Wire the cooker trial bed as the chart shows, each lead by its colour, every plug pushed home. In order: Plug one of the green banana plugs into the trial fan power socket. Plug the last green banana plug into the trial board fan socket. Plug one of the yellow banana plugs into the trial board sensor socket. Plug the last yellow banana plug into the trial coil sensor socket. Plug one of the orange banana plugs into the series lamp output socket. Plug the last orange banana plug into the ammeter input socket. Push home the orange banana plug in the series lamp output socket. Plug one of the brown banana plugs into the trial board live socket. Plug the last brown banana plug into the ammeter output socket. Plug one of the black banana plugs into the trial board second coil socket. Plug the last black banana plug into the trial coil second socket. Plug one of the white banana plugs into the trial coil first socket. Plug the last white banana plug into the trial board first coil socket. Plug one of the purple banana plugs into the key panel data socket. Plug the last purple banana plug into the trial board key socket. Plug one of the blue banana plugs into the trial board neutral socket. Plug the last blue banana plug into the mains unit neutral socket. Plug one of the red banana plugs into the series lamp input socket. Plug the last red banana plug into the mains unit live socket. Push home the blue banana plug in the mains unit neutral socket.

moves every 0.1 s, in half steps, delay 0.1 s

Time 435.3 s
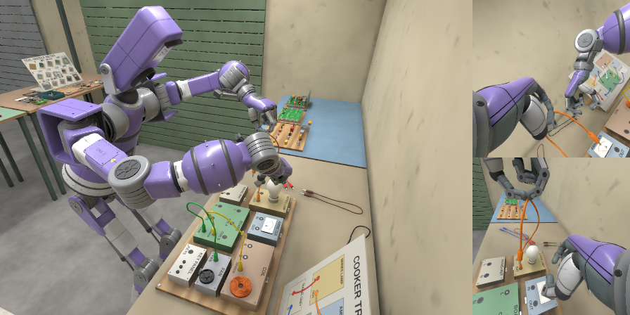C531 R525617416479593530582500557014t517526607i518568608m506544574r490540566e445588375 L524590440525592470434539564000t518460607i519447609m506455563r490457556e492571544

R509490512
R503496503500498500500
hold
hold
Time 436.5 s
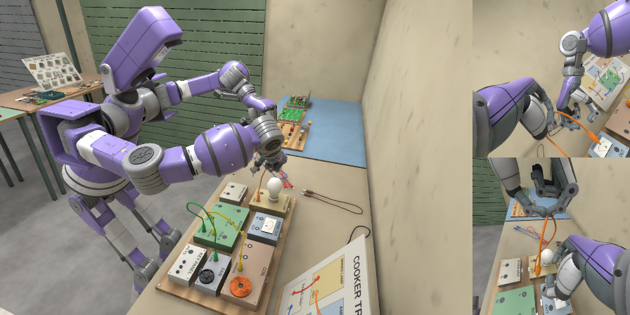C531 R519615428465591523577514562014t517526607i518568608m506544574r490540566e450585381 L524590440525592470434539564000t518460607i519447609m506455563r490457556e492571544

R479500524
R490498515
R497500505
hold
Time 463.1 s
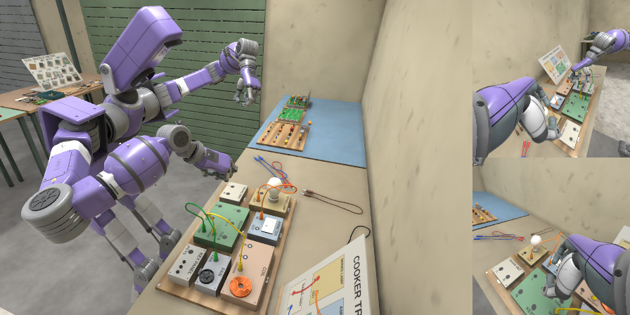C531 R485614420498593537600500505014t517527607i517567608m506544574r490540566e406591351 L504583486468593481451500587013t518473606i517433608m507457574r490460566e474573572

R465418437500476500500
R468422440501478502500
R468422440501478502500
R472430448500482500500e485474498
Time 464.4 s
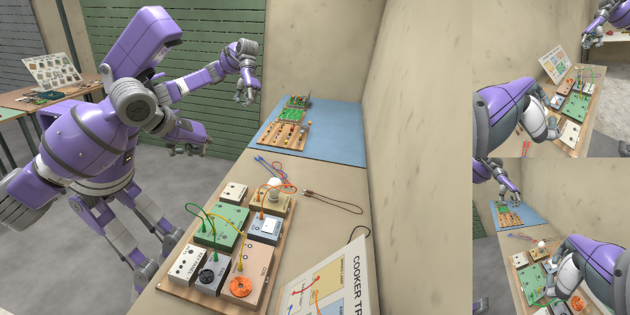C531 R471583396487593536594500534014t517527607i517567608m506544574r490540566e398582349 L504583486468593481451500587013t518473606i517433608m507457574r490460566e474573572

B509495477
L501502498 B515492461
B519489448
B522487438
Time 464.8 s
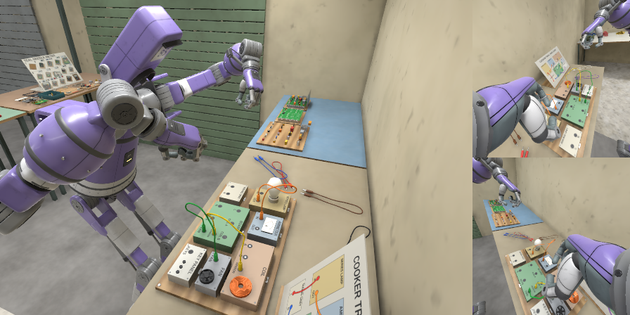C531 R468583389490593536596500527014t517527607i517567608m506544574r490540566e392582346 L506583476467593483456500590013t518473606i517433608m507457574r490460566e482573563

B524485432
B525485430
B524486434
B521487441
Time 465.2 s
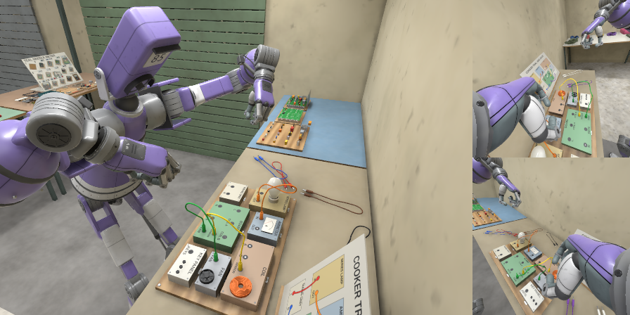C531 R454583361498593538600500505014t517527607i517567608m506544574r490540566e368582336 L511583438464593492477500597013t518473606i517433608m507457574r490460566e509573525

B517490452
B512493466
B506497483
hold
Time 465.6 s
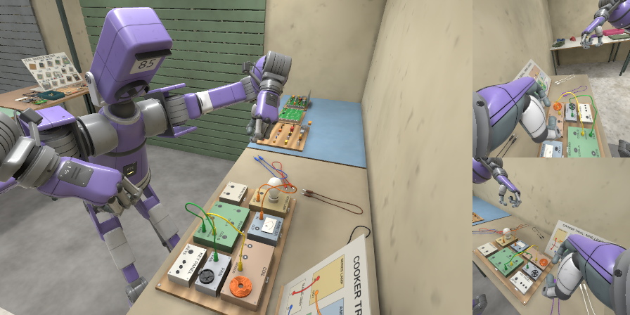C531 R444583348503592538600500493014t517527607i517567608m506544574r490540566e358582334 L510583416463593496490500599013t518473606i517433608m507457574r490460566e517573508

hold
hold
hold
hold
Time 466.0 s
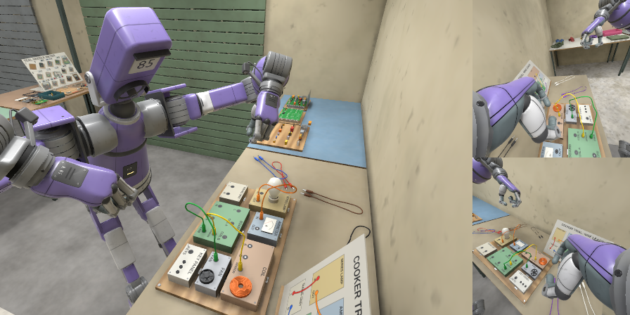C531 R443583348503593538600500492014t517527607i517567608m506544574r490540566e357582334 L509583416463593496490500600013t518473606i517433608m507457574r490460566e517573507

hold
hold
E503500
E520500
E550500
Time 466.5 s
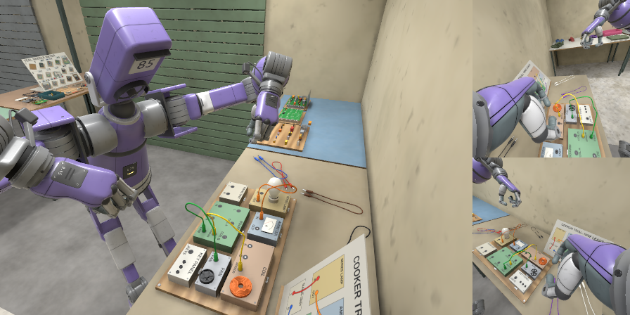C531 R443583347503593538600500492014t517527607i517567608m506544574r490540566e357582334 L510583416463593496490500600013t518473606i517433608m507457574r490460566e517573507

E584500
E611500
E623500
E619500
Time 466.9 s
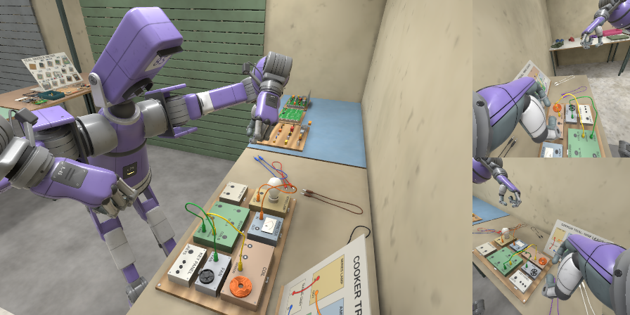C531 R443583347503593538600500492014t517527607i517567608m506544574r490540566e357582334 L510583416463593496490500600013t518473606i517433608m507457574r490460566e517573507

E598500
E564500
hold
hold
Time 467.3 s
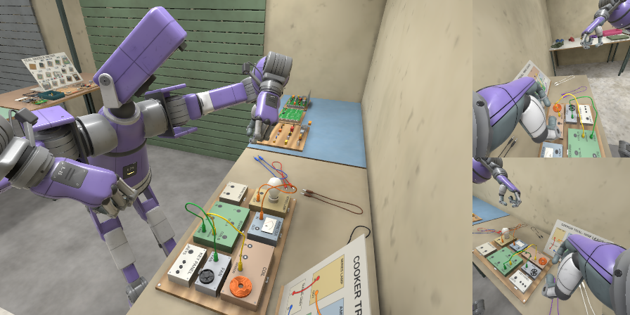C531 R443583347503593538600500492014t517527607i517567608m506544574r490540566e357582334 L510583416463593496490500600013t518473606i517433608m507457574r490460566e517573507

hold
hold
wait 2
R518506516500498500500 L519512510500492500500t500498500i500502500
R538514535500496500500 L540526521502486500500t500499499i500501499
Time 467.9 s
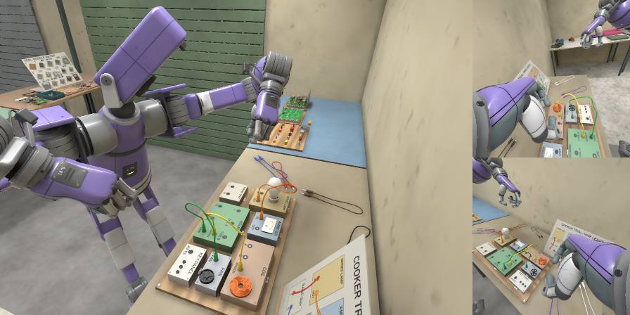C531 R443583347503593538600500492014t517527607i517567608m506544574r490540566e357582334 L510583416463593496490500600013t518473606i517433608m507457574r490460566e517573507

R555518548500492500500 L559538531502480498500t500496499i501504498m500500499r500499499
R564522556500492500500 L571546534504474498500t500497500i501504500m500499500r500499500
R571524564500492500500 L578552539504470498500t500498499i500503499r500500499
R575526567500490500500e573500494 L580554541504468498500t501495498i501505498m500500497r500500497
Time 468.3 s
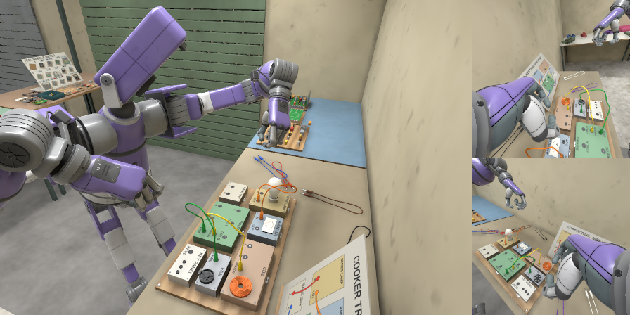C531 R454587357501593538600500497014t517527607i517567608m506544574r490540566e367583332 L521590421464593493476499597009t518470606i518436607m507457573r490459566e515577513

R577526569500490500500 L582556541504466496500t500500501i500500501m500500501r500500501
R577526569500490498500 L584556542504466496500t500499500i500502500m499500500r500500501
R577528569500490498500 L580556539504466498500t499502502i499498502m500500502r500500502
R577528569500490500500 L578556537504462498500m500500501
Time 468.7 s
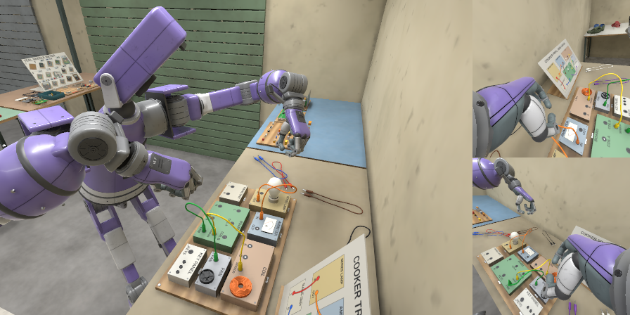C531 R470592372498593538600500505014t517527607i517567608m506544574r490540566e384583332 L539602430468594487453496588005t518468606i518438607m506456573r490460566e511581520

R577526569500492500500e586498520 L575552535506462497500t500501501
R577526569500490498500 L573550534506464497500
R577526569500490498500 L567548532504464496500
R578528571500490500500 L565550532504462496500
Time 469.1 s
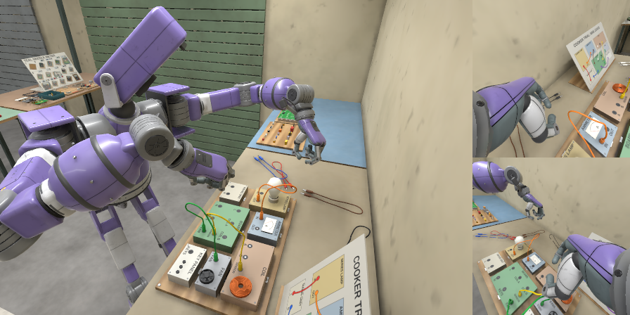C531 R487598387495593537599500512014t517527607i517567608m506544574r490540566e403584336 L556614438473595483430493572007t517468607i518437608m506457574r490460566e510583523

R577526569500492498500 L561544529504462496500
R577526567500492498500e575502547 L557544527504462496500
R575526567500490498500 L554544522504464496500
R573524565500490498500 L552542522504464498500
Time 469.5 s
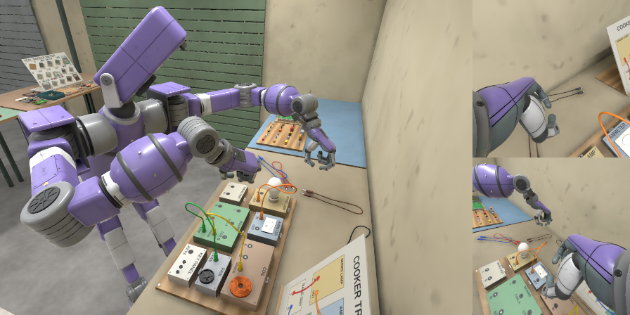C531 R506605404492593537598501521014t517527607i517567608m506544574r490540566e426585348 L572626445481596479411493546007t518469607i518437608m506457574r490460566e510585522

R566524558500492500500 L550540522506462499500
R555518548500494498500 L546538519506464497500
R544514537500496498500 L540536517504464496500e512498485
R533512530500496498500e527488531 L539536514504462496500
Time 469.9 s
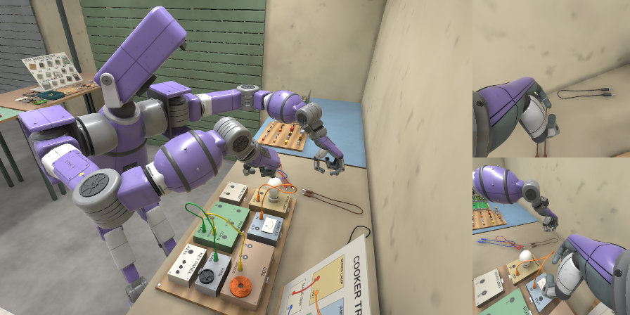C531 R520609416489593536596500527014t517527607i517567608m506544574r490540566e438587360 L582635449488597478402492520007t518469607i518437608m506457574r490460566e512586519

R518506516 L539534514504462496500
L535538514506462499500
L533536514506462499500
L529532511504462496500
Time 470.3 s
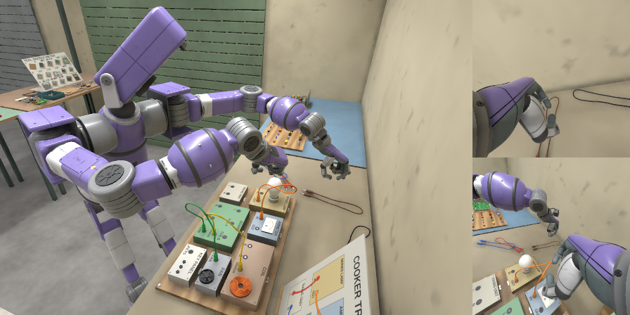C531 R523611419489593536596500529014t517527607i517567608m506544574r490540566e440585362 L590641452495598479400494494007t518469607i518437608m506457574r490460566e515586515

L527534509504462496500
L525532509506464499500
L523532509506464499500
L521530506506464497500
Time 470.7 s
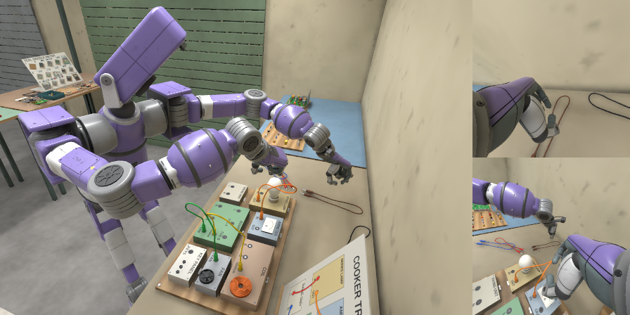C531 R523611419490593536596500528014t517527607i517567608m506544574r490540566e440585362 L597649455502599483407496463007t518469607i518437608m506457574r490460566e519589505

L517532506504464496500
L515536506504466498500
L511550505504472498500
L508562501504480498500
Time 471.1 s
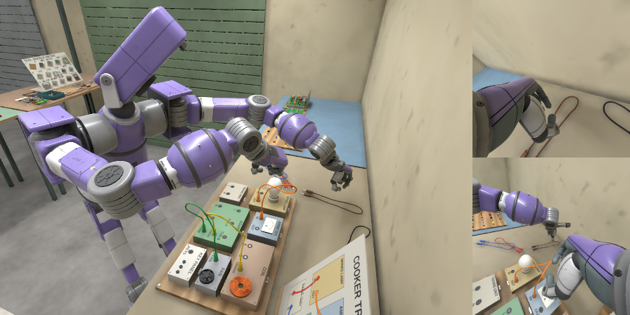C531 R523611418490593536596500528014t517527607i517567608m506544574r490540566e440585362 L601656456507599487418499443007t518469607i518437608m506457574r490460566e521592497

L504558500502490498500e506520466
L502544500
L500524500
hold
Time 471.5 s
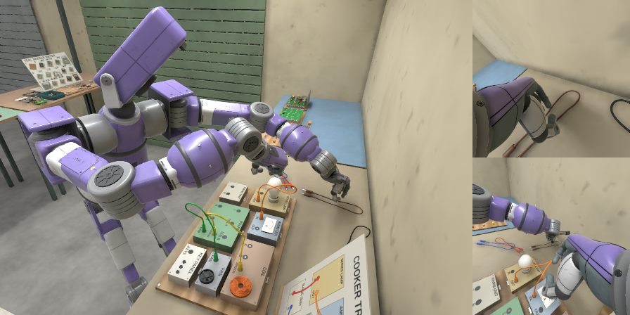C531 R523611418490593536596500528014t517527607i517567608m506544574r490540566e440585362 L602668456509599490424500435007t518469607i518437608m506457574r490460566e522597490

L500500500
hold
hold
L502516502
L504530504
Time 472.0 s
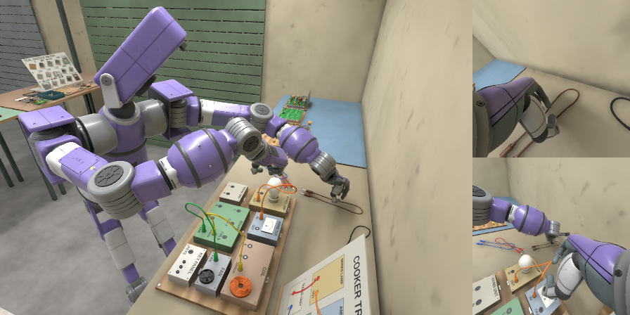C531 R523611418490593536596500528014t517527607i517567608m506544574r490540566e440585362 L602669456509599489424500435007t518469607i518437608m506457574r490460566e522597490

L502534504
L500528502
L500522500500498500500
L500518500
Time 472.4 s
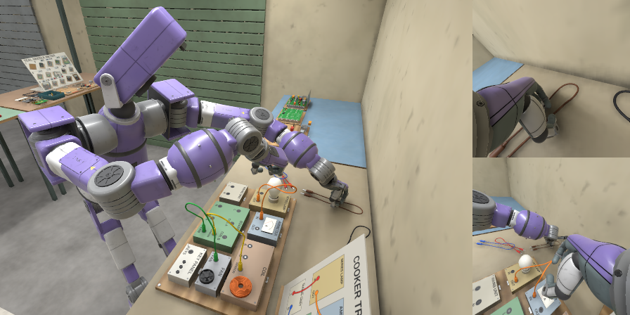C531 R523611418490593536596500528014t517527607i517567608m506544574r490540566e440585362 L602676457509599490424500435007t518469607i518437608m506457574r490460566e522600488

L500512500
hold
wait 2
Lt500495500i501505500
hold
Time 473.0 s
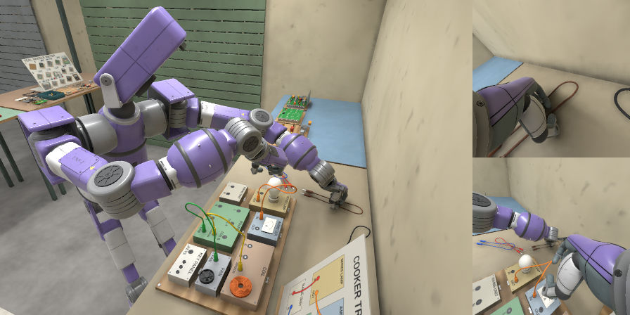C531 R523611418490593536596500528014t517527607i517567608m506544574r490540566e440585362 L602677457509599489424500435007t518468606i518437608m506457574r490460566e521601487

Li501505500
Li500505500
Li500505500
Lt500499500i500505500
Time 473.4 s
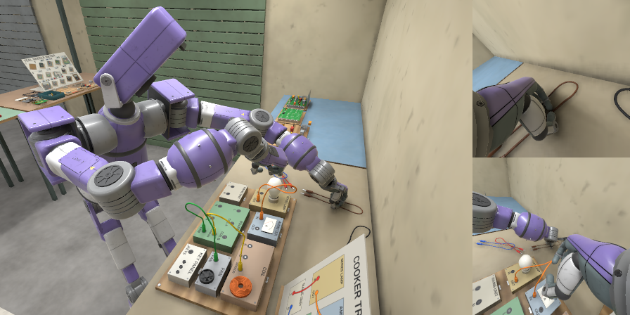C531 R523611418490593536596500528014t517527607i517567608m506544574r490540566e440585362 L602677457509599489424500435000t518464606i519443608m506457574r490460566e521601487

Lt500498500i501504500
Lt500497500
Lt500496500i501504499
Li500505499
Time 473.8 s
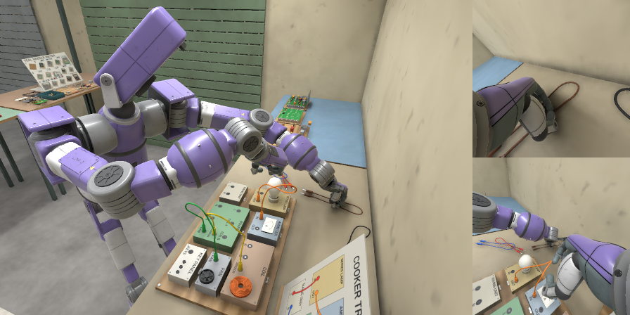C531 R523611418490593536596500528014t517527607i517567608m506544574r490540566e440585362 L602677457509599489424500435000t518462606i519448608m506457574r490460566e521601487

Lt500496500
Lt500498498i500503498
Lt501493497i501506496m500500497r500500498
Lt501490494i502509493r500500497
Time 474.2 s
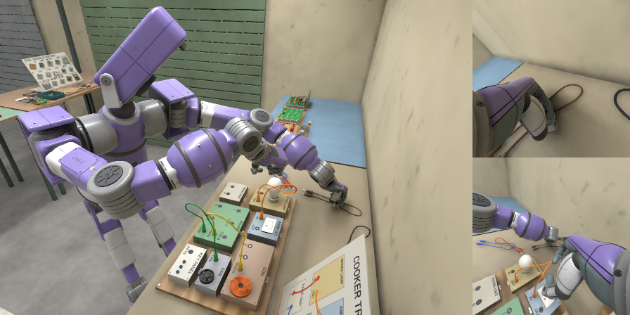C531 R523611418490593536596500528014t517527607i517567608m506544574r490540566e440585362 L602677457509599489424500435000t517462607i519448608m506457574r490460566e521601487

L500500500i502510494m500500497
L500496500m500500497r500500497
L500486500m500500497r500500497
L500476502500502500500m500500497
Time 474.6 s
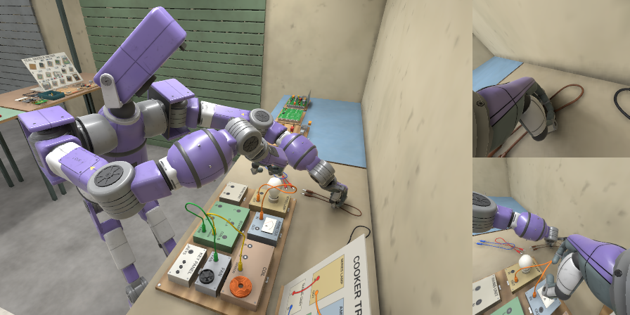C531 R523611418490593536596500528014t517527607i517567608m506544574r490540566e440585362 L602677457509599490424500435000t518461607i520449608m507456571r490460563e521601487

L496466504500504500500t501492496i501507495m500500497r500500497
L491456507500506500500t501495498i501505497m500500497
L489446511500508498500m500500497r500499497
L486438515500512498500t501495497m500500497
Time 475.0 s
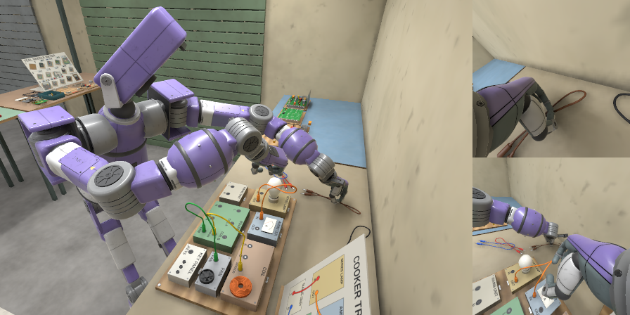C531 R523611418490593536596500528014t517527607i517567608m506544574r490540566e440585362 L601670458509599489422500437000t517462607i519449609m507456567r490459559e521598492

L482428516500514498500m500499498e489462557
L478418520500516498500t500494497i500505496r500499499
L475412521500520498500t500493496i500506495m500499499
L471408525502522498500t501492496i501507495r499499499
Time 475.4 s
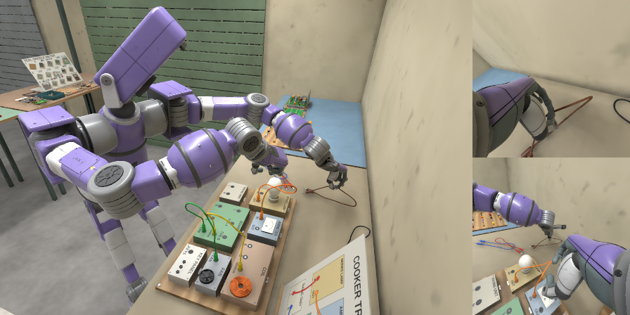C531 R523611418490593536596500528014t517527607i517567608m506544574r490540566e440585362 L598654461510599489417502445000t518462607i520449609m507456564r490458557e519590505

L469406529502524498500t501491495i502508494
L466404530500526496500i502509494r500499499
L464406530500526496500t501490494i501510493
L464404532502526496500
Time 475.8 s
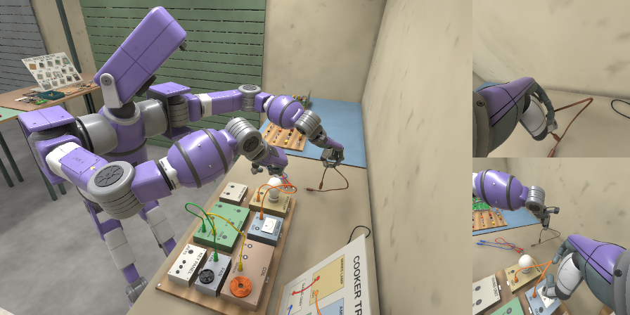C531 R523611418490593536596500528014t517527607i517567608m506544574r490540566e440585362 L590632468511599488407506463000t517461607i519448608m507455563r490457556e510585523

L464402530502528496500
L465404528500528498500
L463408522500526498500
L462406518502528496500
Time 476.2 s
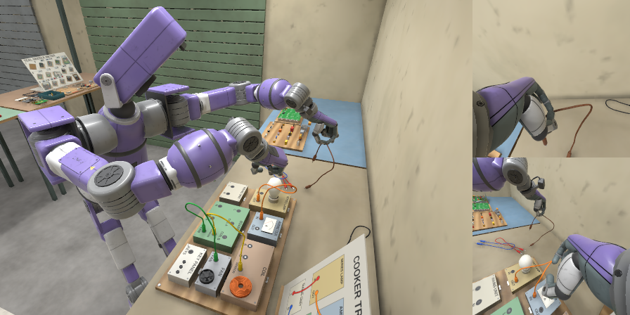C531 R523611418490593536596500528014t517527607i517567608m506544574r490540566e440585362 L583613474511598487402509480000t517461607i519448608m507455563r490457556e504584531

L460408512502528496500
L457408503500530496500
L455412493500530496500
L453412487502530496500
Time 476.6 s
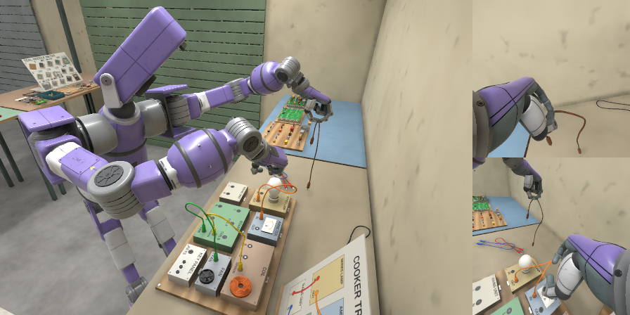C531 R523611418490593536596500528014t517527607i517567608m506544574r490540566e440585362 L574593476512598485401512502000t517461607i519448608m507455563r490457556e500583535

L450418476502532496500
L447424468500532496500
L444428459500532496500t501491495i502509494
L441432451502534496500i502510494
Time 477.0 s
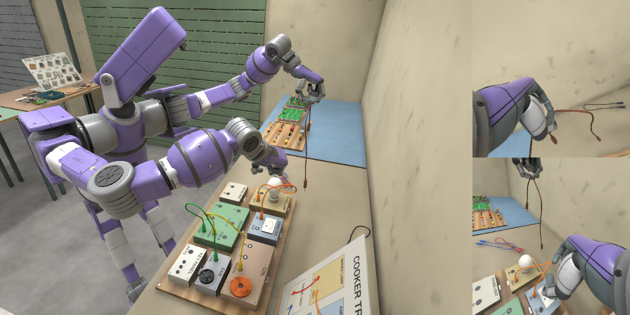C531 R523611418490593536596500528014t517527607i517567608m506544574r490540566e440585362 L563575472512598483404516525000t517461607i519448608m507455563r490457556e502581532

L440438447503534494500i502509494e520472470
L436440442501532494500t501492496i502508495e517470472
L434444442500530496500t501493496i501507495e520466466
L432448440502530496500t500495497i501505497e521462460
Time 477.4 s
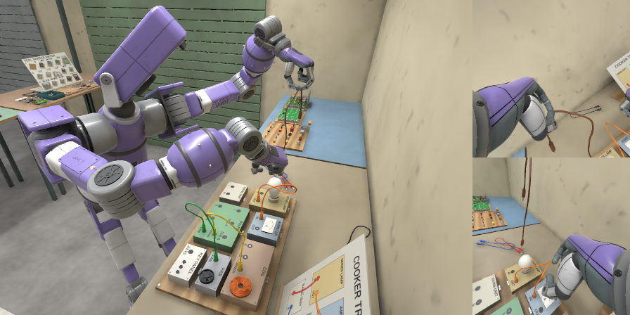C531 R523611418489593536596500528014t517527607i517567608m506544574r490540566e440585362 L548559459512598482416520550000t517461607i519448609m507455563r490457556e508574524

L434452440502530496500
L438458447500526498500t501495497
L447464454500522498500i501506496r500500501
L452468458500518498500
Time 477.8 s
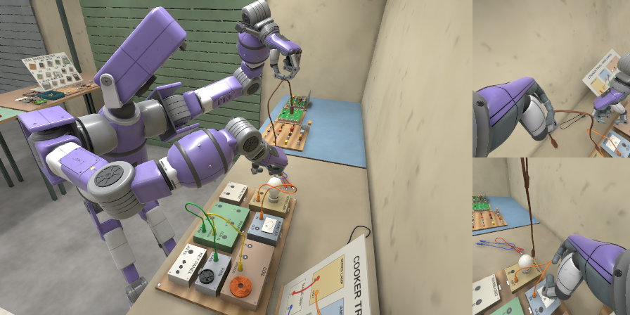C531 R523611418490593536596500528014t517527607i517567608m506544574r490540566e440585362 L534549447511598481429521567000t517461607i519448609m507455563r490457556e511566516

L460474465500516498500
L467478472500512498500i501505497
L472482479500510500500
L480486484500508500500
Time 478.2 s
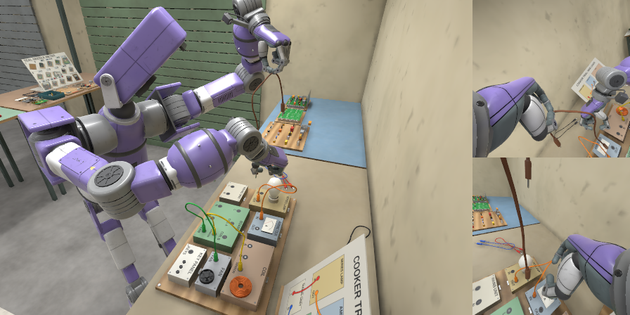C531 R523611418490593536596500528014t517527607i517567608m506544574r490540566e440585362 L525543439510597480437522574000t517461607i519448608m507455563r490457556e513561510

L489492491
hold
L498500500
hold
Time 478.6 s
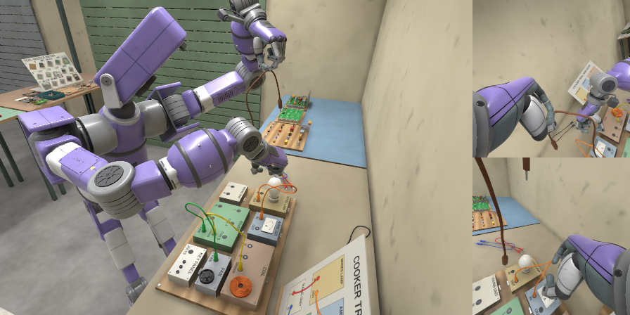C531 R523611418490593536596500528014t517527607i517567608m506544574r490540566e440585362 L523542438510597480439522576000t517461607i519448608m507455563r490457556e513560509

hold
hold
hold
hold
